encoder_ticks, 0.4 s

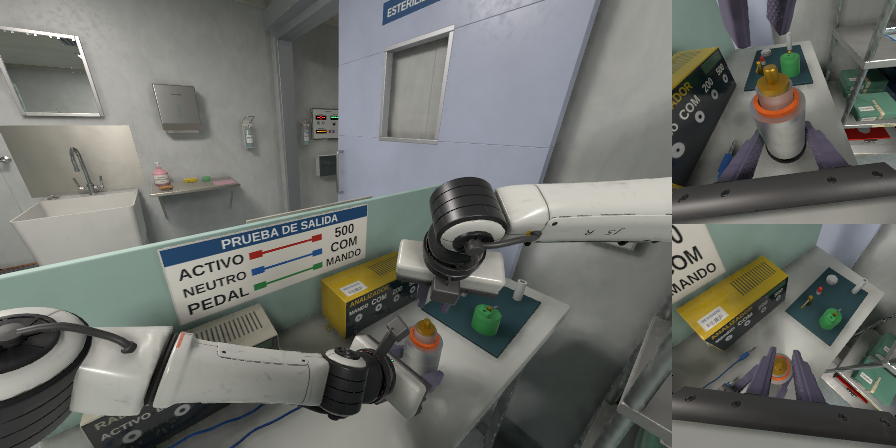R joints 129 55 -114 126 -99 92 102, 459 -303 1064, 43 -32 -84, -59 -81 1, 28. L joints 92 -9 -116 84 -147 23 -105, 453 -291 915, 33 -76 -56, -92 -40 0, 67. Torso joints 361. Base. Camera 159 -26 1368, 89 -27 -38, -29 -96 0
3513,2674,753,3479,918,3097,3209,28,3096,1948,734,3006,378,2312,850,67,361,0,0,2048

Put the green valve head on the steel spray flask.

3507,2767,733,3308,982,3070,2971,68,3095,1950,735,3008,374,2314,851,59,362,0,0,2048
